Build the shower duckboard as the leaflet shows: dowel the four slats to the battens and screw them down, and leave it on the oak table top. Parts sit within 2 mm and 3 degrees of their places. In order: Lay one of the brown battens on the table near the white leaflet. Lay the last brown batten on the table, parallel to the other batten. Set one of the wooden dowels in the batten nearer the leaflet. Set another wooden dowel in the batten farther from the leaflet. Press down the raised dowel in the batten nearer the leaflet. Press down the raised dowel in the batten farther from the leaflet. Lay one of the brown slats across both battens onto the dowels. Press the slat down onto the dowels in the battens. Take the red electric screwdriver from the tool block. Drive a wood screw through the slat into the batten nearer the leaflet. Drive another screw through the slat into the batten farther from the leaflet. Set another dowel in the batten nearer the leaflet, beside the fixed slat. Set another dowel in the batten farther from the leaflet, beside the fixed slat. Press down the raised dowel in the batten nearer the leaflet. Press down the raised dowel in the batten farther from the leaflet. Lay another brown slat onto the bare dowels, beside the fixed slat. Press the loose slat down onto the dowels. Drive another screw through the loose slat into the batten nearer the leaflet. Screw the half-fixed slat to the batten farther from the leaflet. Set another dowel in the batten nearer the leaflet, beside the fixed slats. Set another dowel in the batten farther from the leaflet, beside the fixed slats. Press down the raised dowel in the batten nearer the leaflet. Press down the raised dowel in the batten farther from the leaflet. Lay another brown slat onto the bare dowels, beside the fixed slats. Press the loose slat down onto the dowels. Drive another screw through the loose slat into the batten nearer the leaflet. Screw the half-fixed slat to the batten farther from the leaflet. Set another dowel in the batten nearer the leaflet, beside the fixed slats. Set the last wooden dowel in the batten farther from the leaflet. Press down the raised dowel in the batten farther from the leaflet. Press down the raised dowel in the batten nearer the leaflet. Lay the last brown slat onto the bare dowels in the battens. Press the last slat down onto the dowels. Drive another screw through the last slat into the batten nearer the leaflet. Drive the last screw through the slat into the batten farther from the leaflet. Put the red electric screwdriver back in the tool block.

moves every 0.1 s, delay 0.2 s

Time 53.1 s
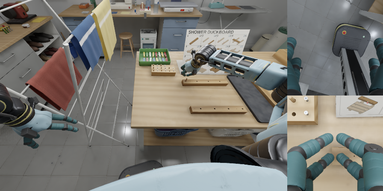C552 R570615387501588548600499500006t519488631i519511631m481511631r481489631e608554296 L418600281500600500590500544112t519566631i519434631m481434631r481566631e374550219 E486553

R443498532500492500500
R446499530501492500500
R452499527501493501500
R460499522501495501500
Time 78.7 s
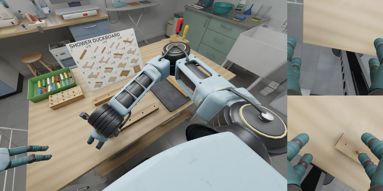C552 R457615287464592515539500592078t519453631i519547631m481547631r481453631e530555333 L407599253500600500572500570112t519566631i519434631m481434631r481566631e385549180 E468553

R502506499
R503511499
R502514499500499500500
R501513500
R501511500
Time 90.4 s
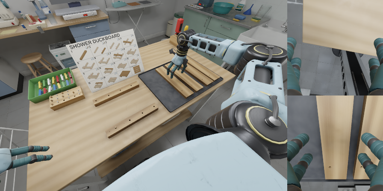C552 R553616387500600500584500554078t519453631i519547631m481547631r481453631e591551320 L407600253500600500572500570112t519566631i519434631m481434631r481566631e384549180 E468553

hold
hold
hold
R499499498
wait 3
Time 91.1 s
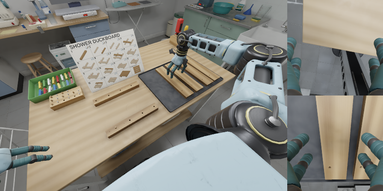C552 R553616387500600500584500554078t519453631i519547631m481547631r481453631e591551320 L407600253500600500572500570112t519566631i519434631m481434631r481566631e384549180 E468553

R500510499
R500520500
R500527500
R500527500
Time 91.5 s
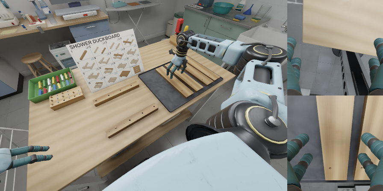C552 R553617387500600500584500554078t519453631i519547631m481547631r481453631e591551321 L407600253500600500572500570112t519566631i519434631m481434631r481566631e384549180 E468553

R500524499
R500521499
R500518499
R501515499
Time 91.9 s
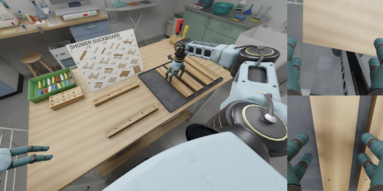C552 R553628387500600500584500554078t519453631i519547631m481547631r481453631e589553322 L407600253500600500572500570112t519566631i519434631m481434631r481566631e384549180 E468553

R501509499
R500504499
hold
hold
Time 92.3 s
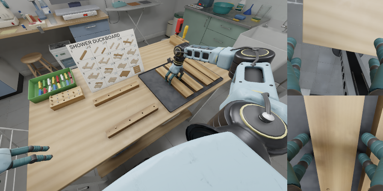C552 R553632387500600500584500554078t519453631i519547631m481547631r481453631e588554322 L407600253500600500572500570112t519566631i519434631m481434631r481566631e384549180 E468553

hold
Rt500506500i500496500m500495500r500504500
hold
Rt500506500i500496500m500495500r500504500
Rt500505500i500496500m500495500r500504500
Rt500500501i500496500m500499500r500504500
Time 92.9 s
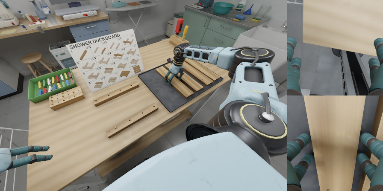C552 R553632387500600500584500554070t519458631i519544631m481543631r481456631e588554323 L407600253500600500572500570112t519566631i519434631m481434631r481566631e384549180 E468553

Ri500496500r500504500
Rt500501500i500500499r500499500
Rt500512499i500485499m500484499r500515499
Rt500523496i500468494m500467494r500532494
Rt500530493i500457488m500456487r500543487
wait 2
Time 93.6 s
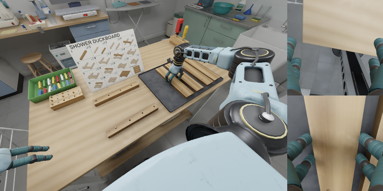C552 R553632387500600500584500554064t519461631i519541631m481541631r481461631e588554323 L407600253500600500572500570112t519566631i519434631m481434631r481566631e385549180 E468553

hold
R500487498
R497475496
R487466490
R475465482
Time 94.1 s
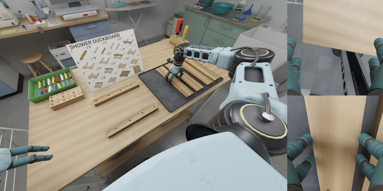C552 R553630387500600500584500554063t519462631i519541631m481541631r481461631e589553322 L407600253500600500572500570112t519566631i519434631m481434631r481566631e384549179 E468553

R460466472
R448467465
R441469460e492491506 Le501500501
R439471458e486490510
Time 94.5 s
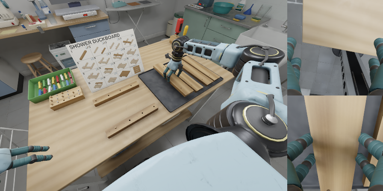C552 R546620382500600501584500554063t519462631i519541631m481541631r481461631e591552321 L407600253500600500572500570112t519566631i519434631m481434631r481566631e384549179 E468553

R438475457e481491513
R437480456e475492516
R435487455e467492519
R434493454e461492520
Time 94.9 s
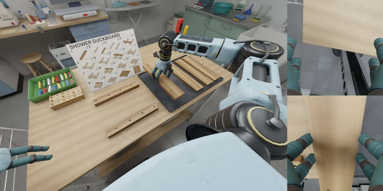C552 R525610368500600501584499554063t519462631i519541631m481541631r481461631e587549323 L407600253500600500572500570112t519566631i519434631m481434631r481566631e384549180 E468553

R434497454e455493520
R434498454e452493518
R434498454e446494516
R434498454e441496513
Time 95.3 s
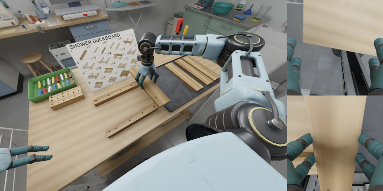C552 R500607351501600501584499554063t519462631i519541631m481541631r481461631e571545331 L407600253500600500572500570112t519566631i519434631m481434631r481566631e385549180 E468553

R434498454e438497509
R434498455e436498504
R435499455e433497498
R437498455
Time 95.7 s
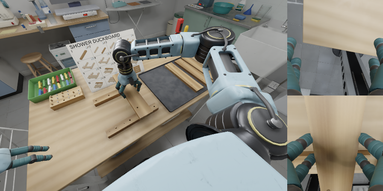C552 R477608335501600500584499554063t519462631i519541631m481541631r481461631e549544335 L407600253500600500572500570112t519566631i519434631m481434631r481566631e385549180 E468553

R443498459
R451498465
R464498474
R476499481
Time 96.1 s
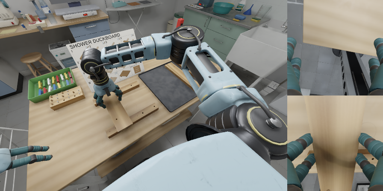C552 R455607321501600500584499554063t519462631i519541631m481541631r481461631e528543332 L407600253500600500572500570112t519566631i519434631m481434631r481566631e385549180 E468553

R487499489
hold
hold
hold
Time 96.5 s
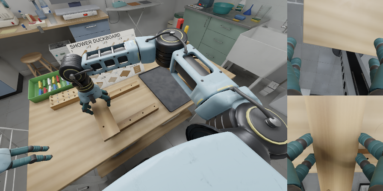C552 R447607315501600500584499554063t519462631i519541631m481541631r481461631e521544329 L407600253500600500572500570112t519566631i519434631m481434631r481566631e385549180 E468553

hold
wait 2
R503498500
hold
hold
